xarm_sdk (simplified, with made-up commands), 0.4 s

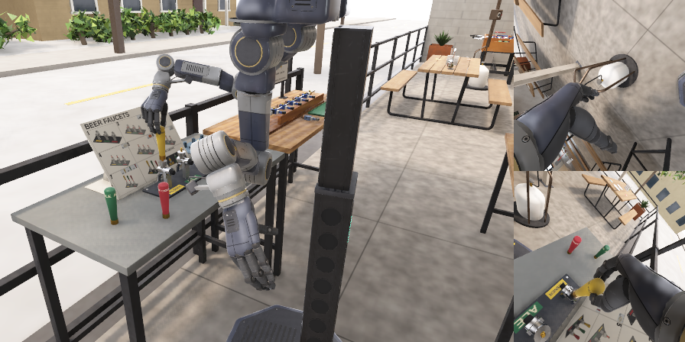R 541 -85 244, 0 0 -100, -6 100 0, 27, tips 15 25 124, 24 67 125, 6 67 125, -10 40 65, -21 39 59. L -28 463 213, -58 -43 -69, 5 -87 50, 96, tips 15 12 123, 21 -106 124, 4 -106 125, -13 -107 122, -28 -104 102. Base. Camera -182 1053 682, 27 -87 -42, -95 -30 3
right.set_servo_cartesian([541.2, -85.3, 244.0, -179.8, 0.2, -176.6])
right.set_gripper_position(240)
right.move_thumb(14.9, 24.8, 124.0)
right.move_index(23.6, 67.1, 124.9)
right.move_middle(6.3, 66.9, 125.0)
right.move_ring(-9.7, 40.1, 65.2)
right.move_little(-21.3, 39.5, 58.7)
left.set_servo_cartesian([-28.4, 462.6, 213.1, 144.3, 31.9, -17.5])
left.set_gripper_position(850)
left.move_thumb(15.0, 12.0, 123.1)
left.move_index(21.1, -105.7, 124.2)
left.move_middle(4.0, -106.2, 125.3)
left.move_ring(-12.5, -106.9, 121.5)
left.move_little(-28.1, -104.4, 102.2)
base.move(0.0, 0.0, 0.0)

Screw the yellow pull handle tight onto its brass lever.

right.set_servo_cartesian([541.6, -86.0, 243.9, -179.8, 0.0, -194.8])
right.set_gripper_position(87)
right.move_thumb(18.9, 61.0, 109.8)
right.move_index(20.7, 47.9, 119.0)
right.move_middle(5.1, 49.5, 117.7)
right.move_ring(-9.6, 40.4, 61.0)
right.move_little(-20.3, 39.5, 55.7)
left.set_servo_cartesian([-28.3, 462.4, 213.3, 144.4, 31.9, -17.5])
base.move(0.2, 0.0, 0.0)
